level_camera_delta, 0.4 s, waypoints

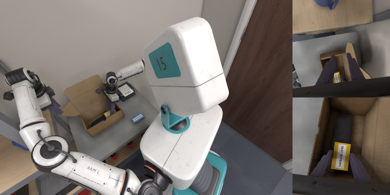R -338 711 556, -30 93 -22, -59 0 81, 52. L -519 497 432, -16 96 23, -55 -28 79, 34. Base. Camera 762, -9 73 68, 99 12 0

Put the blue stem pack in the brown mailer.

R500487500500500500510 L500500500 B500500500
